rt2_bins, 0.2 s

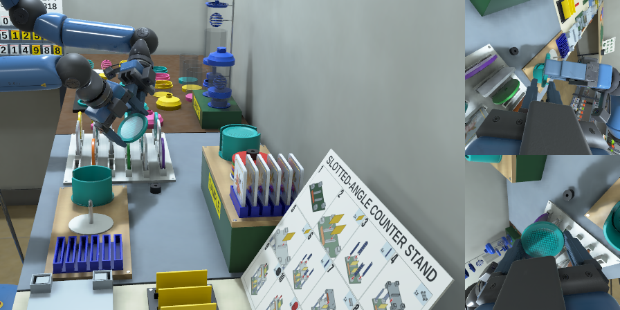R 503 -143 150, 55 43 -72, -57 -43 -70, 84. L 508 -86 173, -17 -76 -62, -58 -43 69, 22. Base. Camera 463 -1539 630, 19 91 -37, 98 -19 5

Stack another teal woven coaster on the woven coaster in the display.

0 117 116 120 121 148 109 55 133 153 128 137 107 110 196 128 128 128
